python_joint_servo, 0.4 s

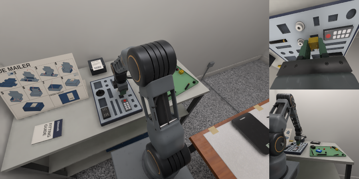R joints -5 25 110 0 45 93, 485 39 82, 0 0 -100, -100 -4 0, 27. Torso joints 469. Base. Head -21 50. Camera 11 139 672, 60 -23 -77, -36 -93 0
arm.servo_j([-0.091, 0.428, 1.926, -0.001, 0.786, 1.627])
arm.gripper.move(0.027)
torso.move(0.469)
base.move(0.000, 0.000, 0.000)
head.move(-0.372, 0.878)

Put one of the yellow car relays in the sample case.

arm.servo_j([-0.113, 0.459, 1.931, 0.003, 0.750, 1.656])
arm.gripper.move(0.000)
